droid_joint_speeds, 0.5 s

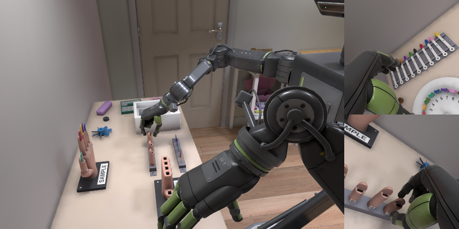R joints 88 59 -103 104 -138 55 -106, 564 -299 68, 12 0 -99, 98 -17 12, 15, tips 15 26 125, 15 67 126, 6 43 75, -10 40 66, -21 39 60. L joints 69 54 -35 110 63 -102 37, 495 297 270, 0 0 -100, -100 0 0, 96, tips 15 12 123, 21 -106 124, 4 -106 125, -13 -107 122, -28 -104 102. Torso joints 355. Base. Camera 569 554 609, -10 -87 -47, -99 13 -3

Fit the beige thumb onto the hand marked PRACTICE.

[-0.05, -0.01, -0.01, -0.02, -0.05, -0.03, 0.04, 1.00, 0.000, 0.010, -0.001, 0.001, -0.008, -0.001, 0.000, 0.000, 0.000, 0.000, 0.000, 0.000, 0.000, 0.000, 0.000, 0.00, 0.00, 0.00, 0.00, 0.00, 0.00, 0.00, 0.00, 0.000, 0.000, 0.000, 0.000, 0.000, 0.000, 0.000, 0.000, 0.000, 0.000, 0.000, 0.000, 0.000, 0.000, 0.000, 0.000, 0.000, 0.000, 0.000]
